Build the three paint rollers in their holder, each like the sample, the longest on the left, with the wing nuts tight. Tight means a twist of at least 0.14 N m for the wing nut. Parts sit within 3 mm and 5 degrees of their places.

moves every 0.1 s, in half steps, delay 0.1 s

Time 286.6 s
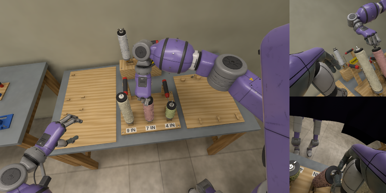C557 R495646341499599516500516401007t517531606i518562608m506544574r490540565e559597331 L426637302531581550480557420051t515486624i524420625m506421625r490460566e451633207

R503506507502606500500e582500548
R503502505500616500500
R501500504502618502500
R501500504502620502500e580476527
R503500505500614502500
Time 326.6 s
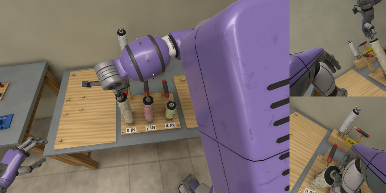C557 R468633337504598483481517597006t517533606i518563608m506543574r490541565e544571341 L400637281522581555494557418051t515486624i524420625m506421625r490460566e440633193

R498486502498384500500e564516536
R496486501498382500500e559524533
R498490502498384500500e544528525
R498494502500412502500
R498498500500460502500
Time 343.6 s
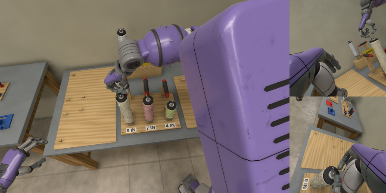C557 R468630338517598494407518532007t517532606i518562607m506543574r490541565e557579349 L399637281522581555494557418051t515486624i524420625m506421625r490460566e440633193

R500500498500452500500
R498498498500406500500
R498498500500390500500
R496500499502386500500e462534494
R496502497502382500500
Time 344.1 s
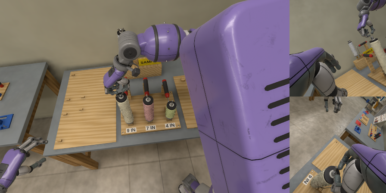C557 R468630338516598507410518459007t517532606i518562607m506543574r490541565e554587350 L399637281521581555494557418051t515486624i524420625m506421625r490460566e440633193

R496502497500382500500
R498504498500384498500e426510464
R498508498500384498500
R501516496502384498500
R501526496502400498500
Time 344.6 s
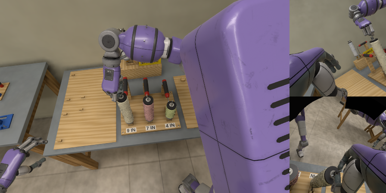C557 R467631338502599516484517403007t517532606i518562607m506543574r490541565e538590343 L399637281521581555494557418051t515486624i524420625m506421625r490460566e440633193

R500518500502480498500e486504491
R499512504502566498500e546504532
R503504507502610500500e577502553
R503500505500618500500
R502500502500616502500
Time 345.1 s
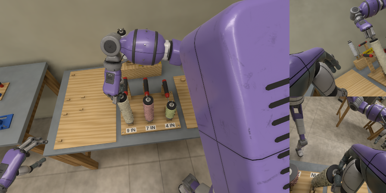C557 R467635338507598516461518410007t517531606i518563608m506543574r490541565e539592343 L400637281522581555494557418051t515486624i524420625m506421625r490460566e440633193

R501500504500616502500e575478530
R501500504500616502500
R504500503500614502500
R504500503499610504500t501500501
R502500502502612502500i499499501e513458497
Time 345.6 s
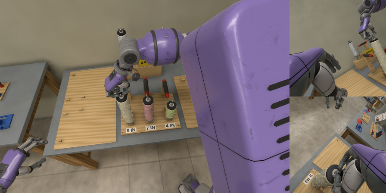C557 R468635338518598502402518490007t517531606i518563607m506543574r490541565e555586350 L399637281522581555494557418051t515486624i524420625m506421625r490460566e440633193

R502500500500612502500
R502500498500616502500t501501500
R502498498500616502500e456464475
R500500498500618500500t501501499
R500500498500616500500e440476465
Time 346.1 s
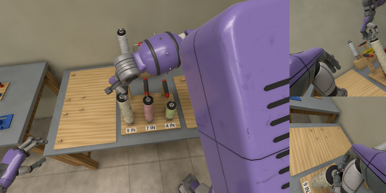C557 R469635338508598484452518586007t517531607i518563609m506543574r490541565e549575345 L399637281521581555494557418051t515486624i524420625m506421625r490460566e440633193

R501500496500616500500i500499499
R501500496500618500500t501502499
R501500496500612498500e433506459
R500498498500538498500
R498494500500448498500
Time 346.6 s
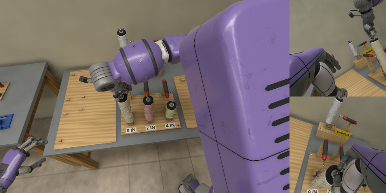C557 R468635337493599484536517592007t518531607i518562608m506543574r490541565e536575338 L399637281521581555494557418051t515486624i524420625m506421625r490460566e440633193

R502490502498398500500e557490532
R502488502500386500500e566496536
R498486502500382500500t499499500i500501500e566508536
R496488501498384500500e561518533
R498488502498384500500e555522530
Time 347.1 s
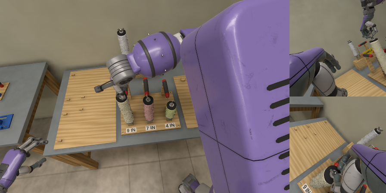C557 R468631338511598486439518577006t518532606i518563608m506543574r490541565e551575346 L399637281522581555494557418051t515486624i524420625m506421625r490460566e440633193

R500492502500382500500e542526523
R498494500500386500500
R496496499498388502500
R496500499498388500500
R496502501498388500500
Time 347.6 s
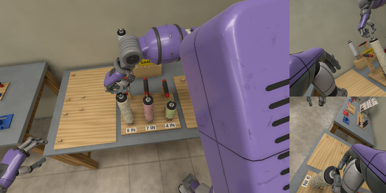C557 R468630338518598501402518495007t517531606i518563608m506543574r490541565e557582350 L399637281521581555494557418051t515486624i524420625m506421625r490460566e440633193

R496500499500382500500e451530488
R496500497500384500500
R499502496500382500500
R499510496500382498500
R499516496502386498500e420502451
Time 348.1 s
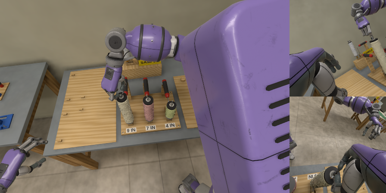C557 R467630338507599515458517411007t517531606i518563608m506543574r490541565e544590346 L399637281521581555494557418051t515486624i524420625m506421625r490460566e440633193

R501522496502386498500e419498446
R500516498502416498500e442498457
R500508500502464498500e475500481
R502500502502492498500e495496493
hold
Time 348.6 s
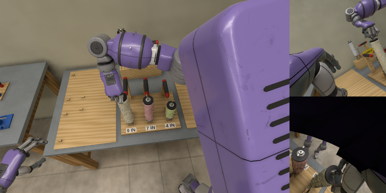C557 R467634338495599516525517405007t517531606i518563608m506543574r490541565e528591336 L399637281522581555494557418051t515486624i524420625m506421625r490460566e440633193

R500502500500502498500
R500506500500536500500
R501506504502584500500
R505504507502610500500e580506556
R503502505500616502500
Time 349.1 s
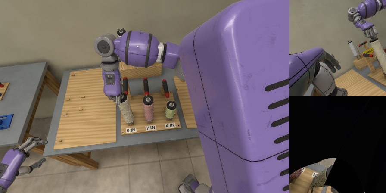C557 R467635339505598518476519405007t517531606i518563608m506543574r490541565e538592343 L399637281522581555494557418051t515486624i524420625m506421625r490460566e440633193

R500500502500610502500
R500500502498596502500i500499500e566488528
R502500502499580504500
R502500502500568502500
R501500504500560502500
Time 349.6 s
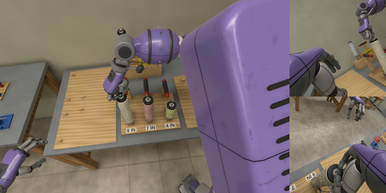C557 R468635338516598509413518454007t517531606i518563608m506543574r490541565e553589350 L399637281522581555494557418051t515486624i524420625m506421625r490460566e440633193

R501500504500558502500i500499500
R502500502500550502500t501500501e518480504
R502500502500538500500i499498500
R501500504500532500500t502501500
R501500504500530500500
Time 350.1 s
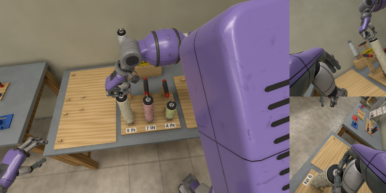C557 R468635338518598501402518494008t516530607i518562608m506543574r490541565e557585351 L399637281522581555494557418051t515486624i524420625m506421625r490460566e440633193

R501502504500532500500t504502500i500499499
R501502504502532500500
R501502504502526500500
R501502504500516500500t505503499
R501502504500512500500
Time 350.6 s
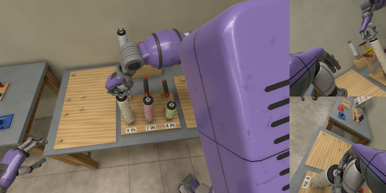C557 R468635338517598497403517516008t515530607i518563608m506543574r490541565e557583350 L399637281522581555494557418051t515486624i524420625m506421625r490460566e440633193

R503502505500512500500t506503499e502490498
R500500500500496500500
Rt506504499
Rt506504499i499498499
hold
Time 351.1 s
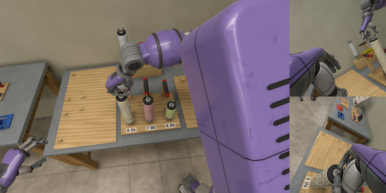C557 R468635338517598497403517516008t517531607i518563608m506543574r490541565e558583350 L399637281522581555494557418051t515486624i524420625m506421625r490460566e440633193

hold
R500500502500476498500t506504498
R499500504502452498500
R499500504502442500500t505504498
R500500502500444500500
R498500500500464500500t500503499
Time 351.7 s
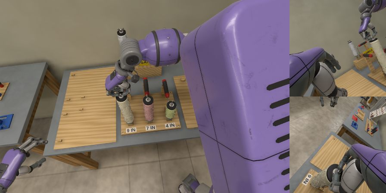C557 R468635339517598504404518478005t522533605i518562608m506543574r490541565e556587351 L399637281522581555494557418051t515486624i524420625m506421625r490460566e440633193

hold
Rt498500500
Rt497498501i499499500
R500496500t496495501i499502500
R500480500t497490502i499509500
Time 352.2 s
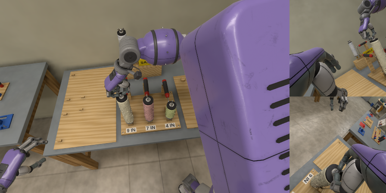C557 R468635339517598505405518472004t520533606i518561607m506543574r490541565e556588350 L399637281522581555494557418051t515486624i524420625m506421625r490460566e440633193

R502464498500502500500t497486501i498514500
R512468492500518502500t497486504i497517505
R524478483501534506500t497485510i498517513
R543478468502544509500t499485515i499514516
R560476455502550511500t502482513i500515511e566462508
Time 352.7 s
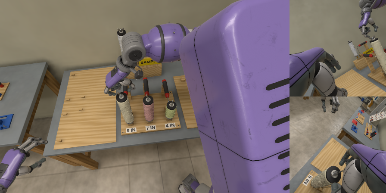C557 R471628336515599503402515489037t515513614i515585618m506543574r490541565e559584351 L399637281522581555495557418051t515486624i524420625m506421625r490460566e440633193

R566472448500552510500t503488507e561460501
R567468444500552508500t501494502e552460497
R562472448500550508500t499498500e538464494
R559478453500550510500e527464489
R551488464500550508500
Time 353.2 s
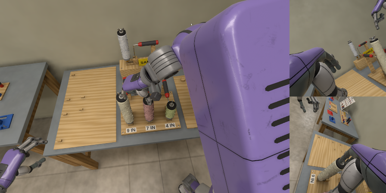C557 R488620322506600500407505535057t516498624i515597625m506543574r490541565e574574351 L399637281522581555494557418051t515486624i524420625m506421625r490460566e440633193

R536492475501546506500t499499500
R519498486501534504500
R507502495500520502500
R502502500500510502500
R500500500500504500500
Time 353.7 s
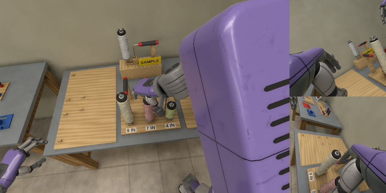C557 R495619318500600500422500562059t515497624i515597625m506543574r490541565e575569349 L399637281522581555494557418051t515486624i524420625m506421625r490460566e440633193

hold
hold
hold
hold
hold
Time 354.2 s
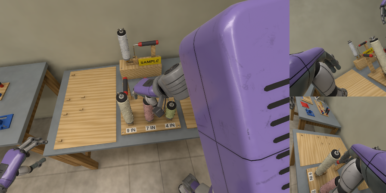C557 R495619318500600500422500563059t515497624i515597625m506543574r490541565e574569349 L399637281522581555494557418051t515486624i524420625m506421625r490460566e440633193

hold
hold
hold
hold
hold
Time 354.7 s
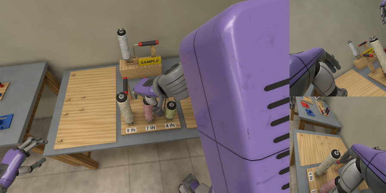C557 R495619318500600500422500563059t515497624i515597625m506543574r490541565e574569349 L399637281522581555494557418051t515486624i524420625m506421625r490460566e440633193

done
